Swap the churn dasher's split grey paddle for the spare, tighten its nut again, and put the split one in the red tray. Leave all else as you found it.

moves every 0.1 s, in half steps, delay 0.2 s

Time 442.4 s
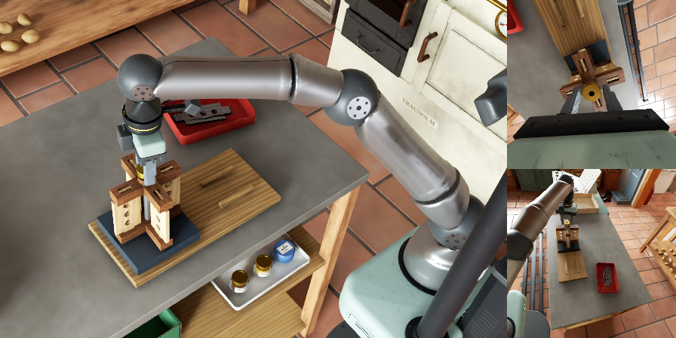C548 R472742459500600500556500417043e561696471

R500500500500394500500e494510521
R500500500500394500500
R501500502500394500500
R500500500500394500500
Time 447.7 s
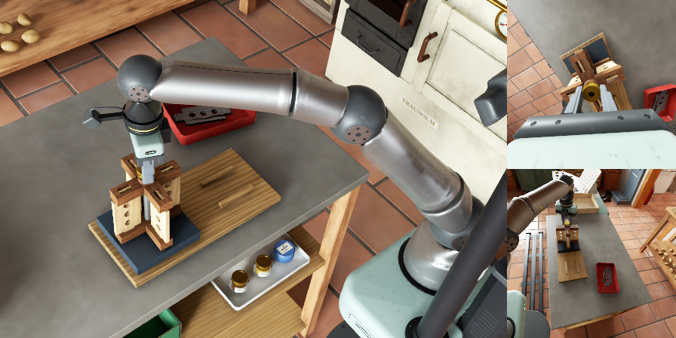C548 R472742459500600500470500595043e562694457

R500500500500492500500
R500500500500456500500
R500500500500418500500
R500500500500402500500e500500521
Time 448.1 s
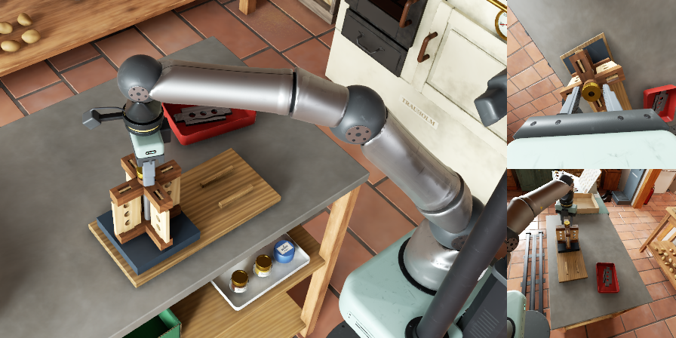C548 R472742459500600500463500593043e562694458

R500500500500398500500
R501500502500398500500
R500500500500398500500
R500500500500400500500
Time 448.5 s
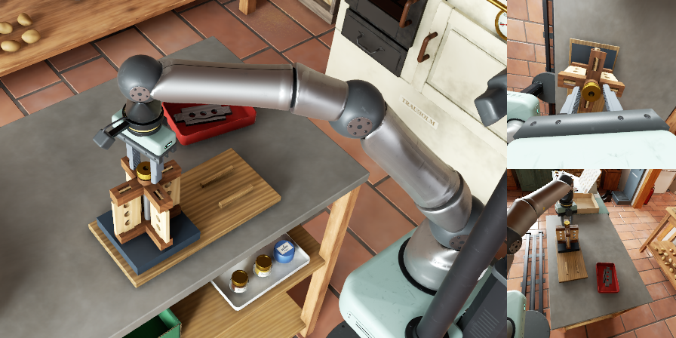C548 R472742459500600500414500551043e562694461

R500502500499400498500
R499500498499398498500
R498500501500398500500
R500500500500398500500
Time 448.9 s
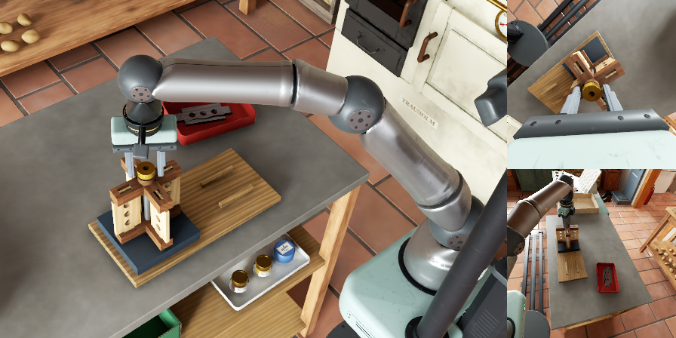C548 R472742459500600500406500466043e562695465

R501500502500398500500
R500500500500400500500
R500500500500400500500
R500500500500398500500
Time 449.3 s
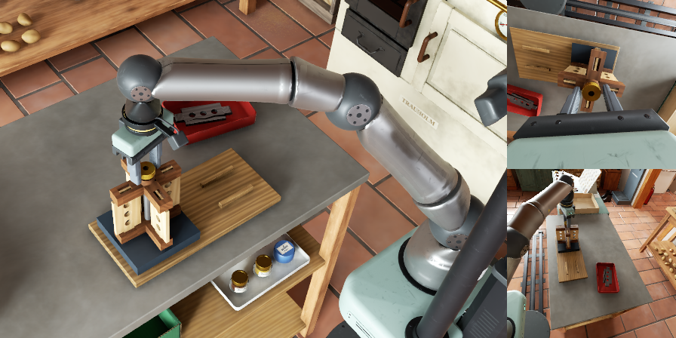C548 R472742459500600500457500410043e561695468

R500500500500404500500
R500500500500442500500
R500502500500480500500
hold
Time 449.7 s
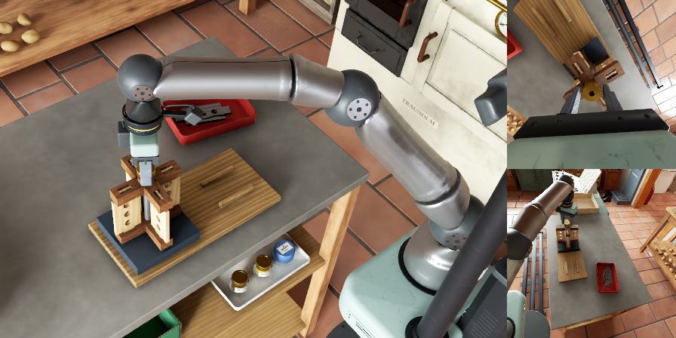C548 R472742459500600500527500404043e561696470

R500500500500502500460
R500498500500502500460
R500498500500500500469
hold
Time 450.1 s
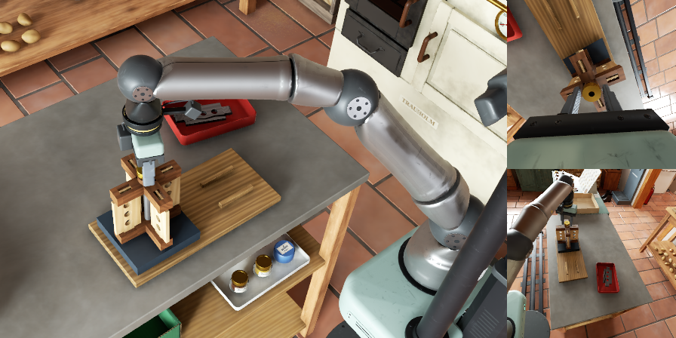C548 R472742459500600500530500405031e561696470

R500498500500508500500
R500500500500542500500
R500500500500580500500
R500500500500598500500
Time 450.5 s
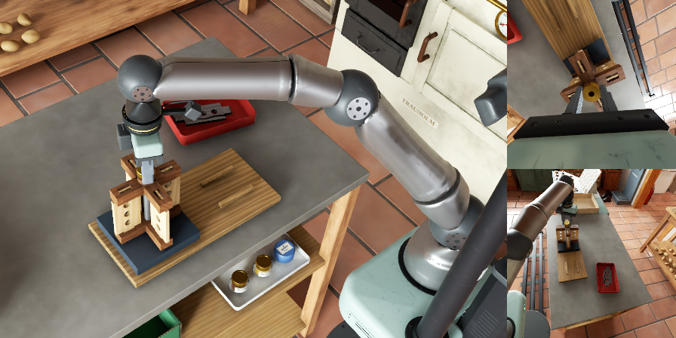C548 R472742459500600500517500401032e561696469

R500500500500600500500e502496493
R500500500500600500500
R500500500500600500500
R500500500500598500500
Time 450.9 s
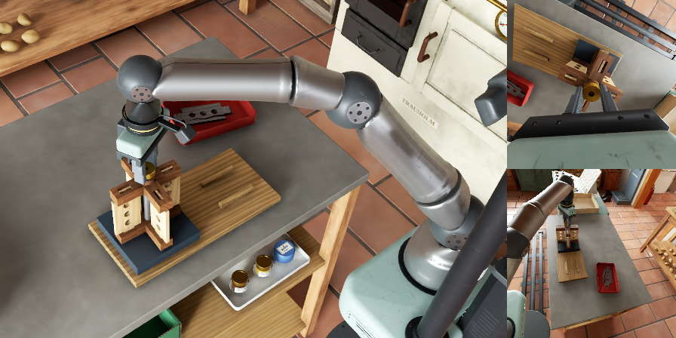C548 R472742459500600500444500417032e561695467

R500500500500598500500
R500500500500600500500
R500500500500596500500
R500500500500574500500
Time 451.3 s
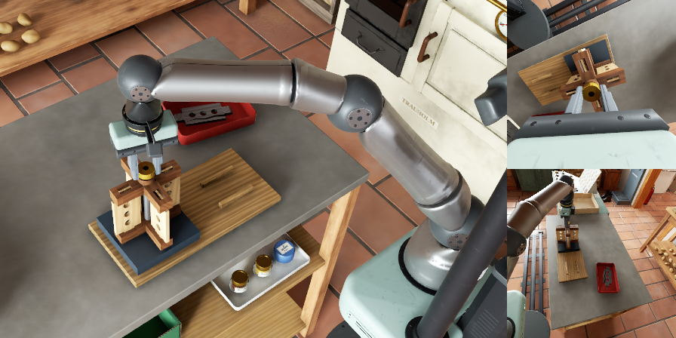C548 R472742459500600500402500479032e562694464

R500500500500554500500
R500500500500544500500
R500498500500542500500
R500498500500544500500
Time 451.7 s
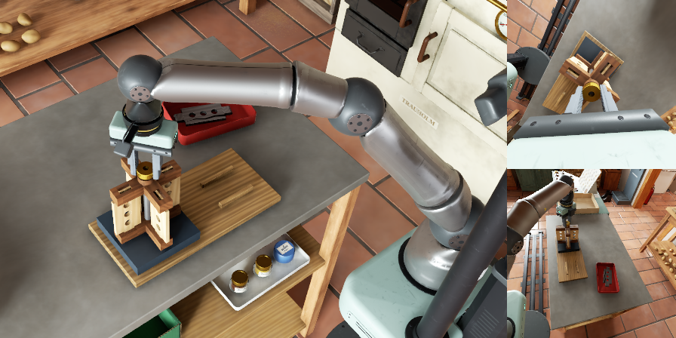C548 R472742459500600500403500525032e562694462

R500498500500544500500
R500498500500542500500
R500498500500544500500
R500498500500546500500
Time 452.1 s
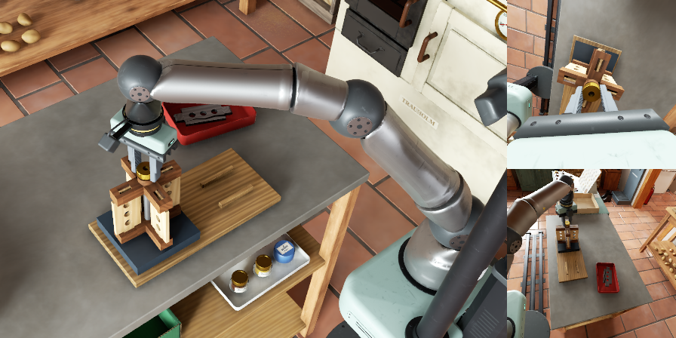C548 R472742459500600500416500554032e562694461

R500498500500542500500
R500498500500528500500
hold
hold
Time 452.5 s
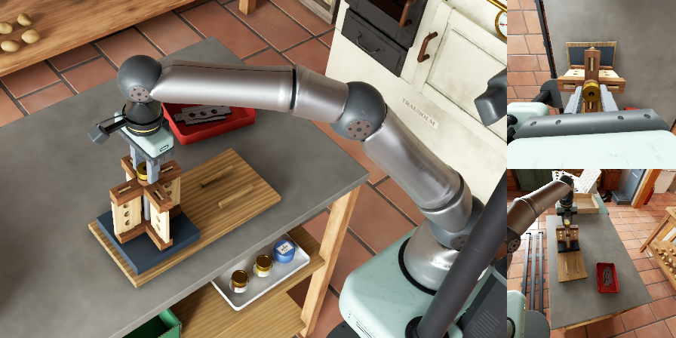C548 R472742459500600500433500575032e562694459

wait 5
R500498500500502500514
hold
hold
hold
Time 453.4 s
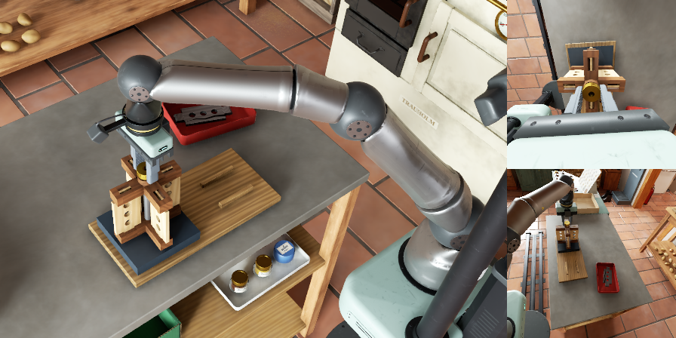C548 R472742459500600500434500575038e562694459

R500488500
R500462500
R503444500502496512506
R504438502503486531500
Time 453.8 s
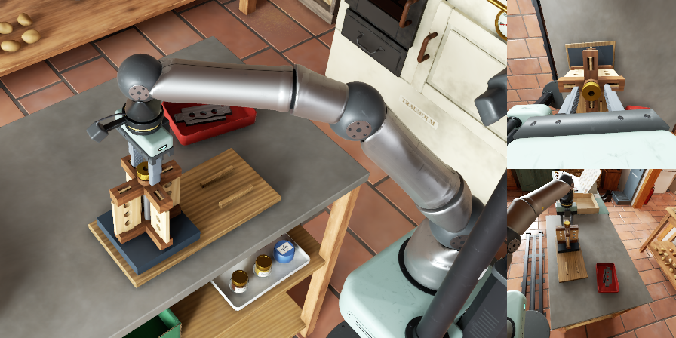C548 R472739459500600500435500576046e561694459

R511440501503476547507
R517456501507472554500
R524466498510474555512
R533470498513476555500
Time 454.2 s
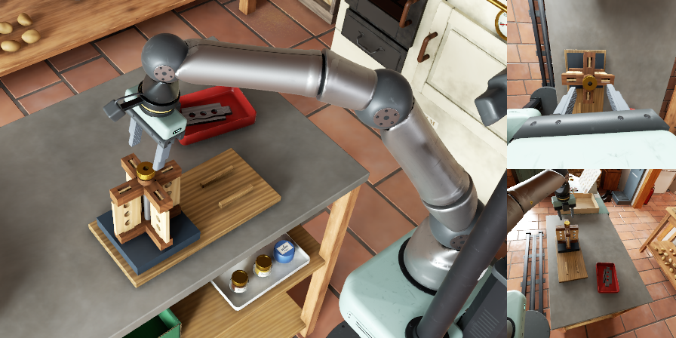C548 R474727459474597500428480566058e583679460

R534478500512480548500
R533482498509486532500
R521488500504492517500
hold
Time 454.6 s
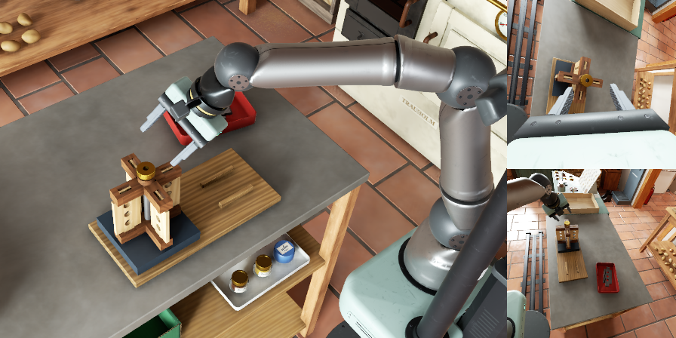C548 R480722459442582501431450552070e604670459

R500500500501500502500
hold
hold
hold
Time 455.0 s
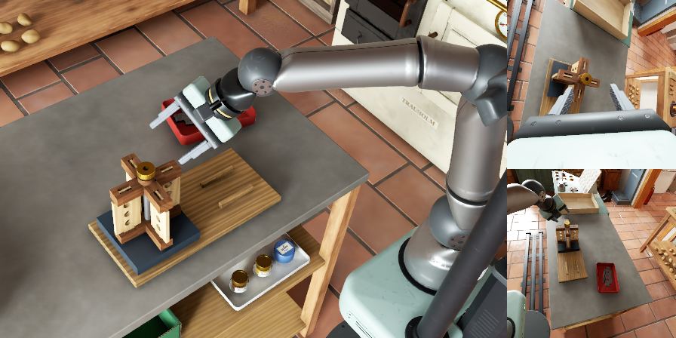C548 R482720459436576501433443549070e610669458

hold
hold
hold
hold
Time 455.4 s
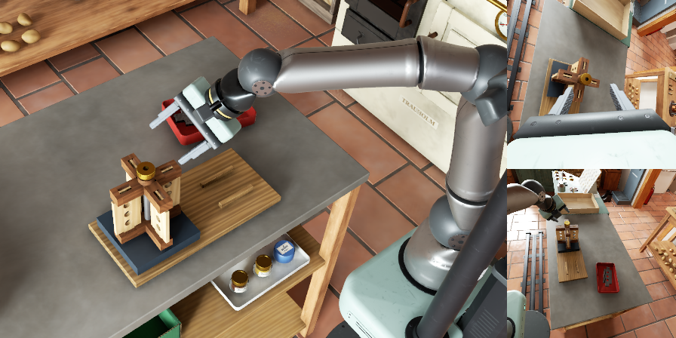C548 R482720459436577501433443549070e610669458

hold
hold
hold
hold
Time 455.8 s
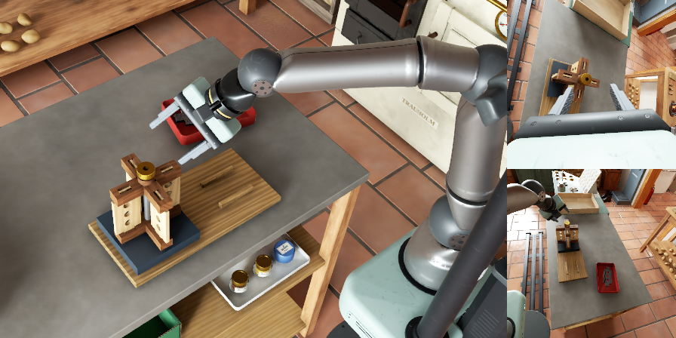C548 R482720459436577501433444549070e610669458

done
